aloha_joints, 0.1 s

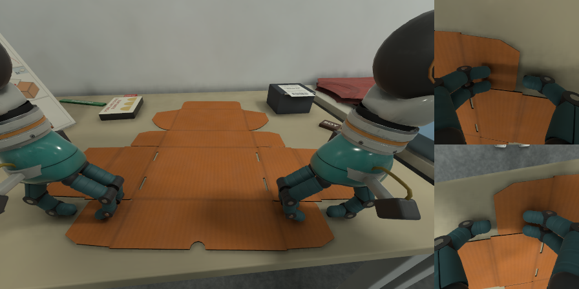R joints 67 60 -77 118 69 -69 -15, 365 -156 1, 0 12 -99, 1 99 12, 43, tips 0 -30 128, 12 30 131, -12 30 131. L joints 70 69 -82 119 74 -62 -23, 367 209 2, 0 -13 -99, 1 99 -13, 43, tips 0 30 129, 12 -29 131, -12 -29 131. Torso joints 471. Base. Head 0 35. Camera 195 0 259, 82 0 -57, 0 -100 0
[1.219, 1.198, -1.439, 2.069, 1.297, -1.081, -0.402, 0.34, 0.000, 0.030, 0.129, 0.012, -0.029, 0.131, -0.012, -0.029, 0.131, 1.176, 1.040, -1.344, 2.067, 1.212, -1.211, -0.254, 0.34, 0.000, -0.030, 0.128, 0.012, 0.030, 0.131, -0.012, 0.030, 0.131, 0.471, 0.000, 0.000, 0.000, 0.001, 0.609]

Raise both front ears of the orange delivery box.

[1.220, 1.185, -1.438, 2.067, 1.293, -1.081, -0.393, 0.35, 0.000, 0.031, 0.130, 0.012, -0.030, 0.131, -0.012, -0.030, 0.131, 1.177, 1.028, -1.343, 2.062, 1.210, -1.208, -0.249, 0.35, 0.000, -0.031, 0.130, 0.012, 0.030, 0.130, -0.012, 0.030, 0.130, 0.470, 0.000, 0.000, 0.000, 0.001, 0.609]
